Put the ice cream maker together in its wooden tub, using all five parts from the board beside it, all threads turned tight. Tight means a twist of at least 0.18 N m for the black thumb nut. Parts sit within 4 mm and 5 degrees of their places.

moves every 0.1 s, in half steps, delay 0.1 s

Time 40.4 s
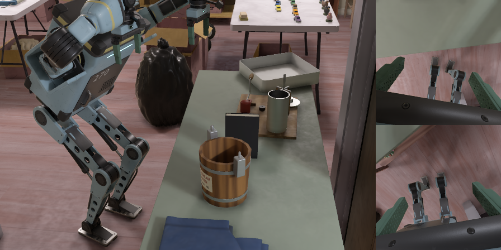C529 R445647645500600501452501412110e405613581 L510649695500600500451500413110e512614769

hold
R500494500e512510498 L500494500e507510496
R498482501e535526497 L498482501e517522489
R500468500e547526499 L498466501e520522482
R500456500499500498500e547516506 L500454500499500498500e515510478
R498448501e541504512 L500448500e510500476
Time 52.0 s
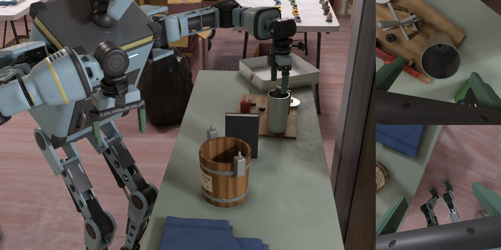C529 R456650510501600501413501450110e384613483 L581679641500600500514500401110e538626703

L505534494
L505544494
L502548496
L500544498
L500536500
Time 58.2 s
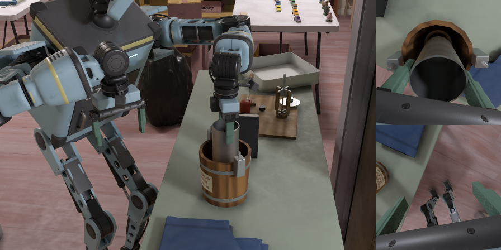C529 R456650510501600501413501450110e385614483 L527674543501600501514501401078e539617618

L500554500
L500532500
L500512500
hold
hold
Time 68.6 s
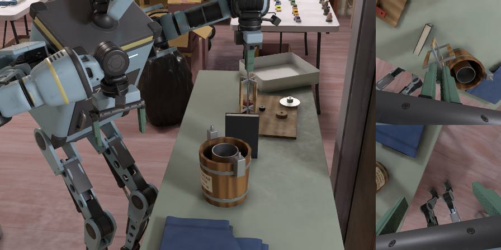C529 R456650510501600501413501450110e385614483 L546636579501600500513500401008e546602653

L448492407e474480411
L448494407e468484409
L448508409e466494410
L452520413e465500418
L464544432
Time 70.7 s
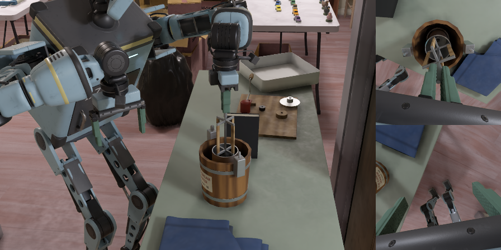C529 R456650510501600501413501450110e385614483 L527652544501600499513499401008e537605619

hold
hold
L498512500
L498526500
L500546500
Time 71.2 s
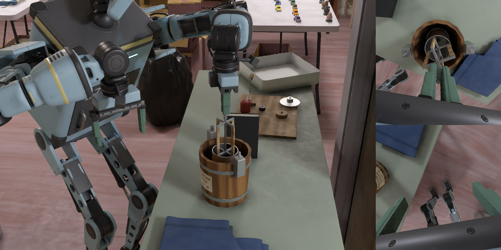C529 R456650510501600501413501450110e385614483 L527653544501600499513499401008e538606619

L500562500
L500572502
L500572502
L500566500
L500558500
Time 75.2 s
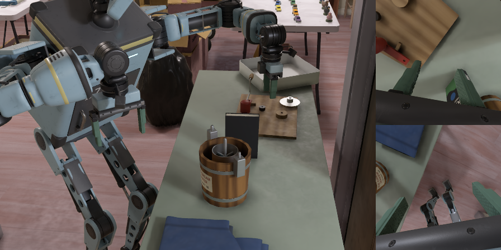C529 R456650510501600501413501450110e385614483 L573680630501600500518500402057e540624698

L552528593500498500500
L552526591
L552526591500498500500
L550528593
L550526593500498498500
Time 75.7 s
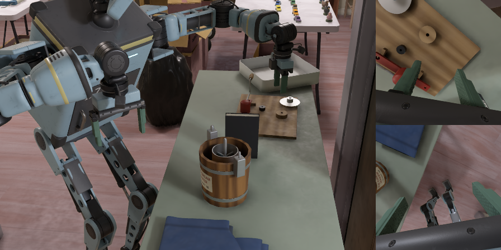C529 R456650510501600501413501450110e385614483 L586688656500600499519499402057e533628710

L552526593
L552528593500498500500
L552530591500498500500
L550532587
L540546572502498498500
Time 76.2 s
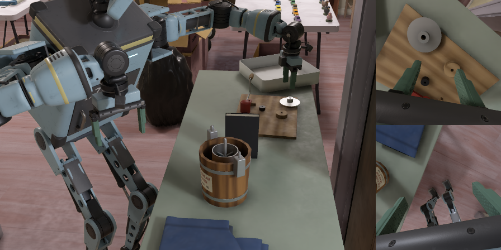C529 R456650510501600501413501450110e385614483 L600695681500600499521499402057e530629713

L529560553
L518554528500498500500
L507540511
L500522502
hold
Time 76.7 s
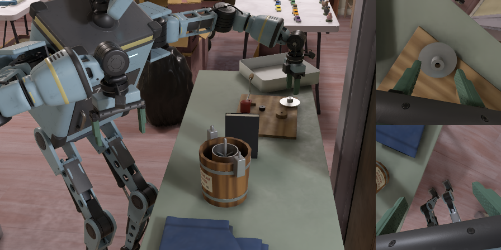C529 R456650510501600501413501450110e385614483 L605708692500600500522500402057e533631709

L500500498
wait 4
L500500498
hold
hold
hold
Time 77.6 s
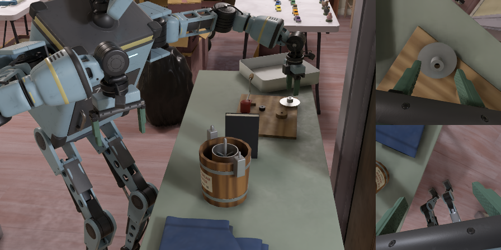C529 R456650510501600501413501450110e385614483 L605708691500600500522500402057e534631709

L496510500
L492522499
L492534499
L494542499
L498538500
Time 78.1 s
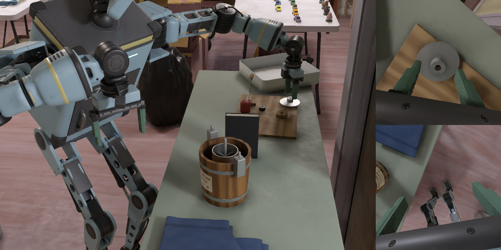C529 R456650510501600501413501450110e385614483 L604713691500600500522500402057e534632709

L500528500
L500514500
hold
hold
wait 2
L500500500500500500460
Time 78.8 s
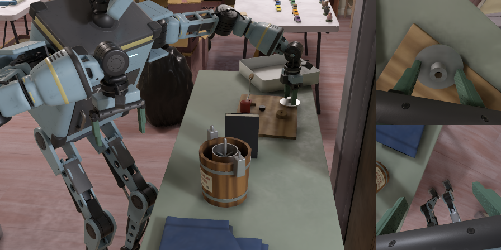C529 R456650510501600501413501450110e385614483 L604718691500600500522500402057e535634707

L500500500500500500460
L500500500500500500460
L500500500500500500460
hold
hold
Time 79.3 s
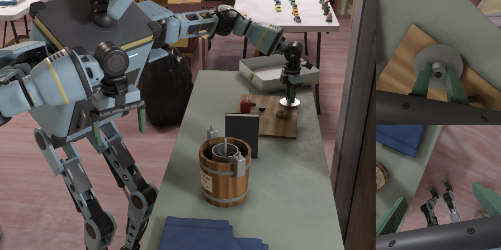C529 R456650510501600501413501450110e385614483 L604718691500600500522500402025e535634707

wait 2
L500484500
L498466496
L491440485
L481424470502502500500
L465426447
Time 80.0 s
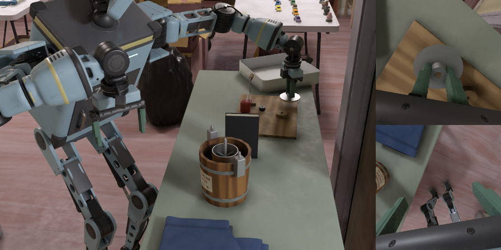C529 R456650510501600501413501450110e385614483 L603709689501600500522500402025e533632710

L453442427500502500500
L447454417
L446462413500502502500
L444464412
L444464412500502500500
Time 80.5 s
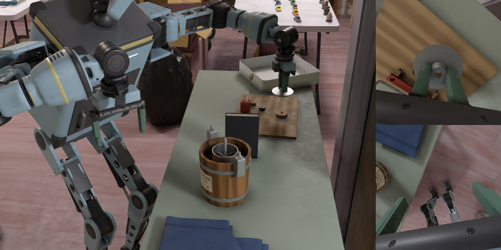C529 R456650510501600501413501450110e385614483 L590695668501600501520501402025e529629714

L444462412500502500500
L444462412
L444464412500504502500
L446464413e527492466
L446462413e532486461
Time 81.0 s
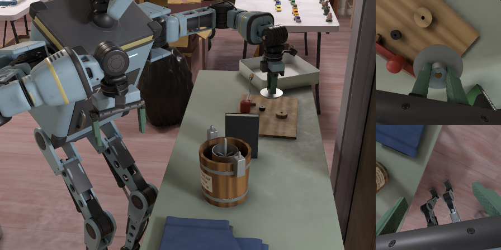C529 R456650510501600501413501450110e385614483 L575685644501600501518501402025e533629710

L446462413498502500500
L444466412
L442466410500502502500
L444470410500502502500
L444472410500502500500
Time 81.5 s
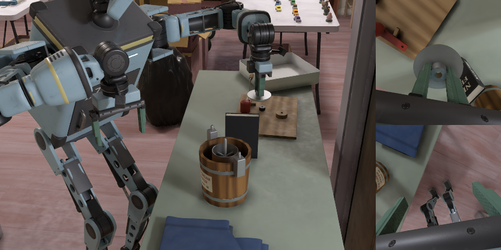C529 R456650510501600501413501450110e385614483 L560675620501600500517500401025e542626696

L442474408500504500500e530482418
L442476410e524476412
L442478408
L442480408498502500500
L442482408
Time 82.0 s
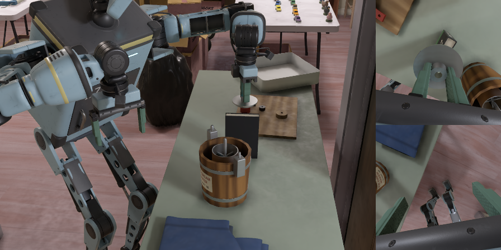C529 R456650510501600501413501450110e385613483 L544669595501600500515500401025e549621673

L442482408500502500500
L442486408e497480401
L442488408498502500500
L444492410498502500500
L449496417
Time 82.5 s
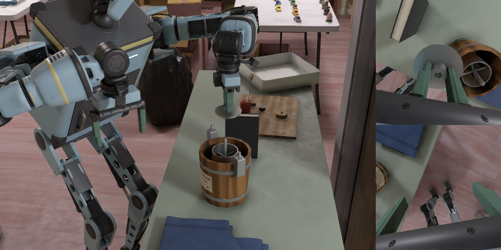C529 R456650510501600501413501450110e385614483 L529665570501600500513500401025e549617646

L462502438500502500500
L475502462
L490502483
hold
hold
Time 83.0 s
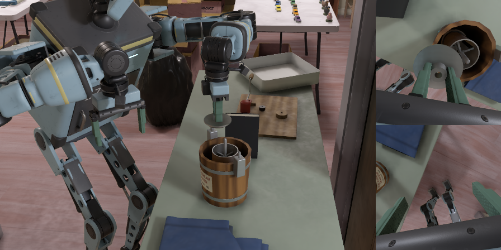C529 R456650510501600501413501450110e385614483 L522665558501600500512500401025e545617630

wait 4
L502498502
hold
hold
hold
L503500486
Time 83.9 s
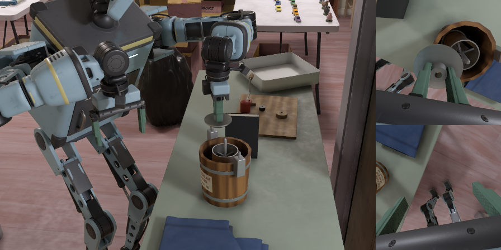C529 R456650510501600501413501450110e385614483 L522665558501600500512500401025e545617631

L509502471
L515506449
L518508435
L515516443
L511522465
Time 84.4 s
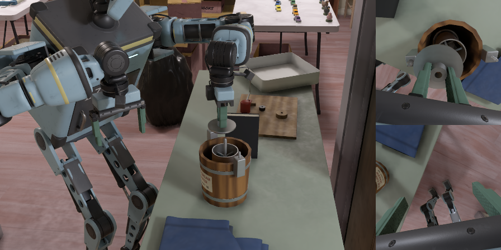C529 R456650510501600501413501450110e385614483 L525666548501600500512500401025e542617622

L505524486498500500500
L500524496
L500528500e502508502
L500530500
L502532500
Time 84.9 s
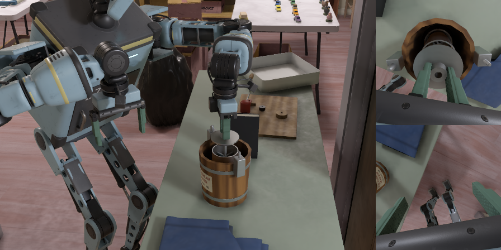C529 R456650510501600501413501450110e385614483 L526673544501600499512499401025e540621619

L502532500
L500528500
L500524500
L500522500
L500520500
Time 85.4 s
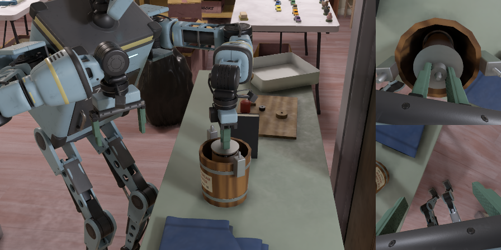C529 R456650510501600501413501450110e385614483 L527681544501600500512499401025e541624619

L500520500
L500524500
L500522500
hold
hold
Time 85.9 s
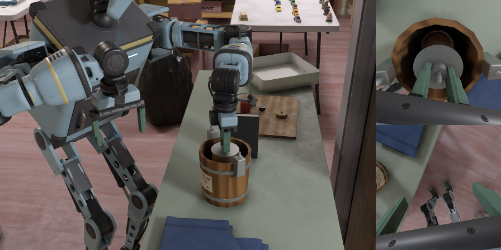C529 R456650510501600501413501450110e385614483 L527683543501600499512499401025e541626619

L500512500
L500506502
L500500502
L500494502
hold
hold
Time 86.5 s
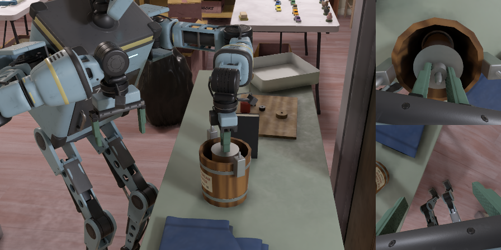C529 R456650510501600501413501450110e385614483 L527683544501600499512499401025e541626619

hold
L500500500
L500506500
L500502500
L500500500500500500533
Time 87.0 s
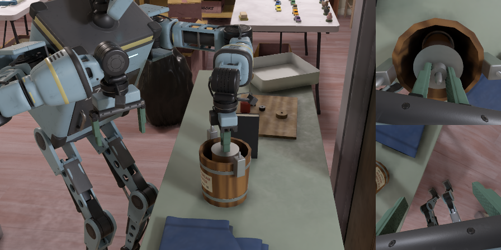C529 R456650510501600501413501450110e385614483 L527683544501600499512499401025e541626619

hold
hold
hold
hold
hold
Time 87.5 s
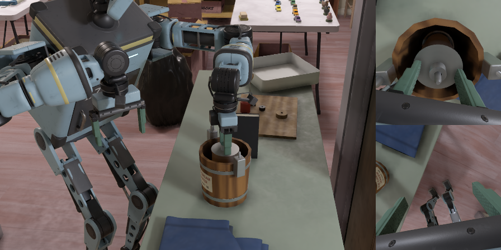C529 R456650510501600501413501450110e385614483 L527683544501600499512499401058e541626619

L500498500
L500486500
L500468500
L500444504500498500500
L503428512500494500500
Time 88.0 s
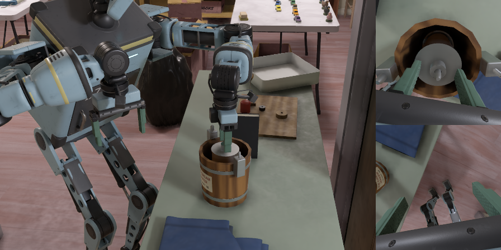C529 R456650510501600501413501450110e385614483 L527680544501600499512499401058e541624619

L507436533500486500500
L515458558502480500482
L520482582502478500500e529488575
L523496597500478500500e532492593
L525506603500476500500
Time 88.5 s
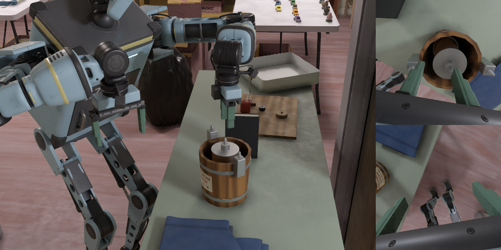C529 R456650510501600501413501450110e385614483 L529666555501600500525499403040e545617630

L524510605500476502500
L525512603500478500500
L525514603502478500500
L525518603502476500500
L525520603500476500500e492510608
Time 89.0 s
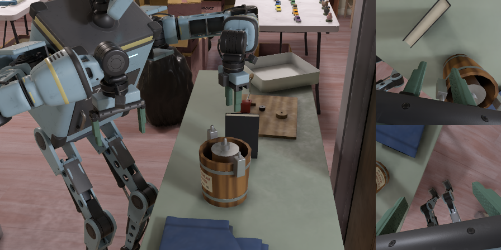C529 R456650510501600501413501450110e385614483 L536669583501600499545499411040e550620659

L525520603500478500500e484510611
L525518603502478500500e478514608
L525520601502478502500e468516602
L525522601500476502500
L525524601500476500500
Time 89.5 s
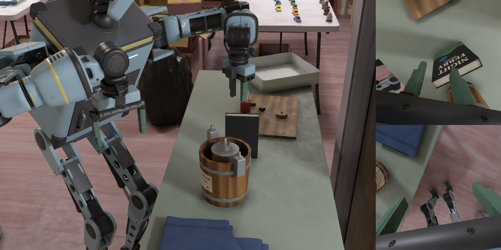C529 R456651510501600501413501450110e385614483 L542674611501600499563499423040e545623688

L523526601502478500500
L523524599502478500500
L525526601500476500500
L525528601500478500500
L525528599500478500500
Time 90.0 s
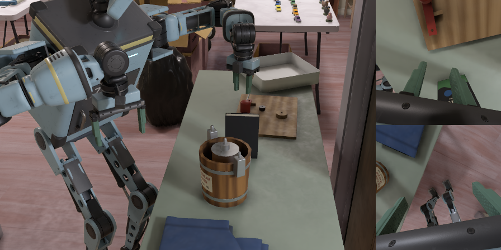C529 R456650510501600501413501450110e385614483 L548681639500600499579499438040e530628713

L523528599500476500500e432510562
L523528601500476500500e431512556
L523530599500478500500e436510544
L523534595502478500500
L519548574502476500500
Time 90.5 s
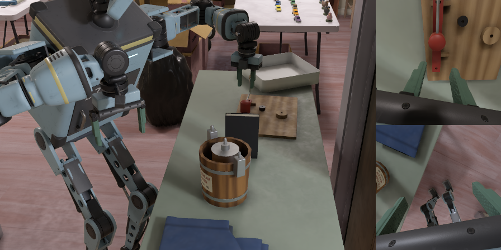C529 R456650510501600501413501450110e385614483 L554689666500600499590499456040e511630729

L511560549500478500500
L508554527500484498500
L503536508500490498500
L500518500
hold
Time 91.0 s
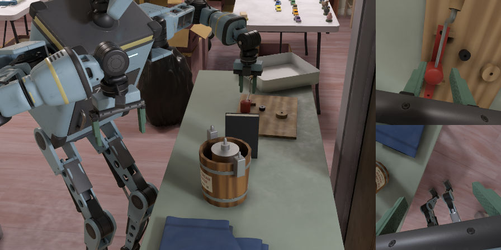C529 R456650510501600501413501450110e385614483 L557701678501600500596499472040e506629733

L500500500
hold
L500500500
L498510496
L497520494502500502500e511506495
L497534494e515508491
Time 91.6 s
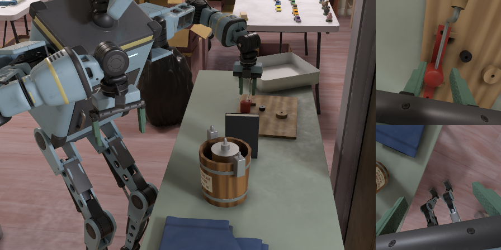C529 R456650510501600501413501450110e385614483 L557704678501600500596499473040e506629732

L498544496
L500550500
L500546500
L500538500
L500528500
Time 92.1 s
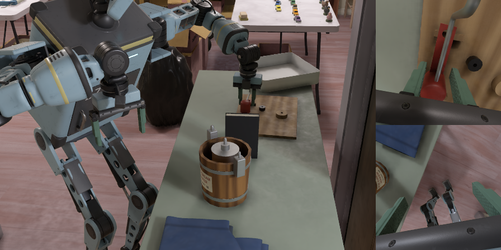C529 R456650510501600501413501450110e385614483 L556715677500600500596500473040e510630730

L500516500
hold
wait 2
L500498500500500500460
hold
L500500500
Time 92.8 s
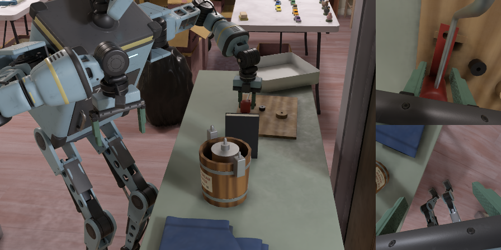C529 R456650510501600501413501450110e385614483 L556718677500600500596500473040e511630729

hold
hold
hold
hold
hold
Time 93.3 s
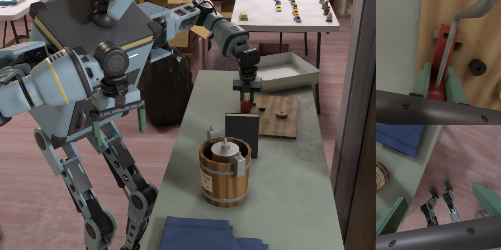C529 R456650510501600501413501450110e385614483 L556718677500600500596500473024e511630729

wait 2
L500484500
L500466498
L501434488500496500500e485504511
L498408476500490500500e485508507
L498402452498488498500
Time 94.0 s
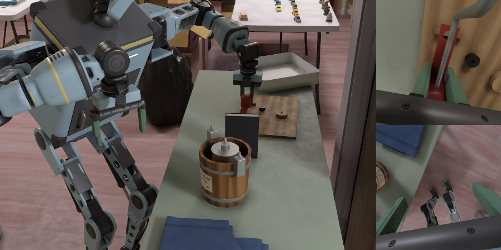C529 R456650510501600501413501450110e385614483 L556709676500600501597500475024e510630730

L496410433498486500500
L497420419500486500500
L498426413500486500500
L492430409500486500500
L489434407498486500500
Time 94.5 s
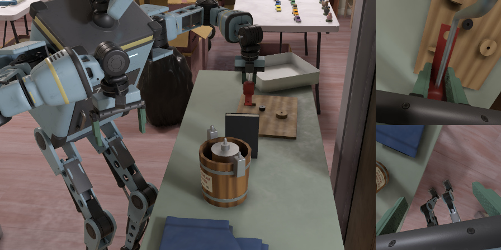C529 R456650510501600501413501450110e385614483 L556687656501600501599499488024e518629725

L485442402498488500500
L481450400500488502500
L477458397500486500500
L473466397498486500500e558480419
L467470397498486500500e552478412
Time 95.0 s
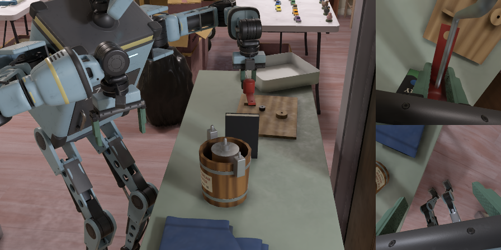C529 R456650510501600501413501450110e385614483 L551674629501600501600499501024e535626706

L465474396498486500500e547478406
L463478396498486500500e541480401
L465478396498486500500e534478397
L463478396500486500500e524478396
L461480396498488500500e518480395
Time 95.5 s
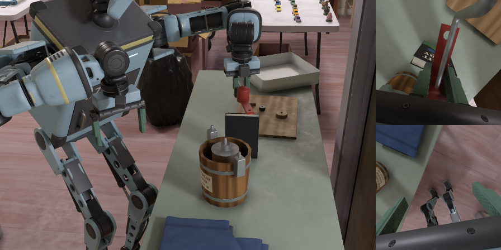C529 R456650510501600501413501450110e385613483 L542669601501600500599499514024e547620680

L461484396498488500500e510484394
L461484396498486500500e502484394
L461486398498486500500e494482395
L459486398498488500500e486484394
L459486398498488500500e480490396
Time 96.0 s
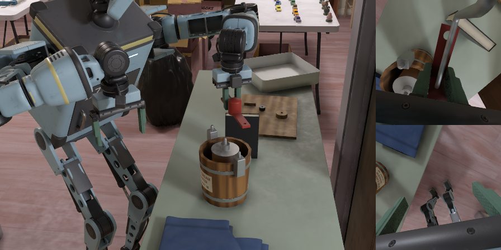C529 R456650510501600501413501450110e385614483 L532665573501600500596499527024e549616650

L459490400498486500500e473490401
L468504417498486500500e474498417
L476518437498488500500e479508440
L487528465498492500500e489512469
L497528488500494500500e497512490
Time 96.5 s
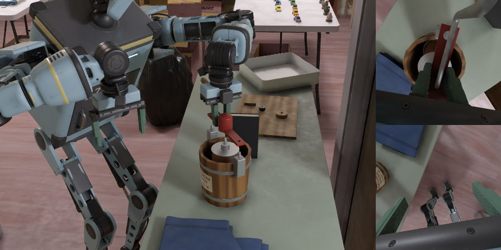C529 R456651510501600501413501450110e385614483 L523668551500600500592500538024e543615626

L502516500e502508502
L502502502e502500504
L500496502498500500500
hold
L500498500
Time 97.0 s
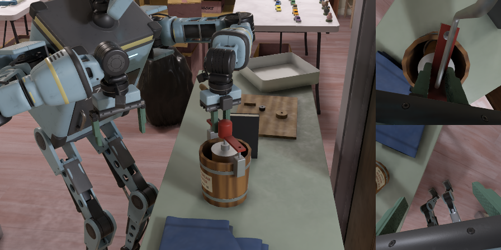C529 R456650510501600501413501450110e385614483 L523671550500600500592500540024e542617624

L500500500
L500504502
L500506502
L500508500
L500508500
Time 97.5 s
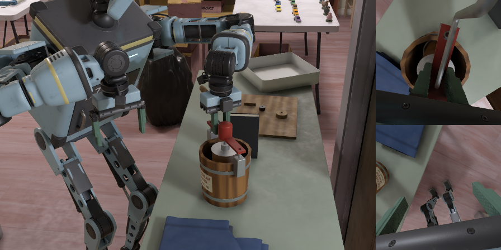C529 R456650510501600501413501450110e385614483 L523673550500600500592500540024e543618625

L500506500
L500506500
L500506500
L500506500
L500506500
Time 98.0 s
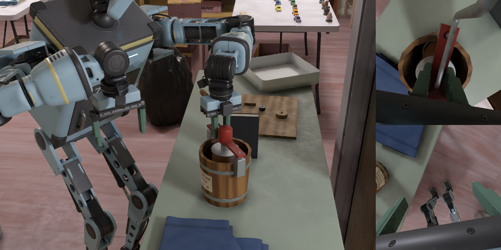C529 R456650510501600501413501450110e385614483 L524676550500600500592500540024e543619624

L500508500
L500506500
hold
hold
L498504500500500500524
hold
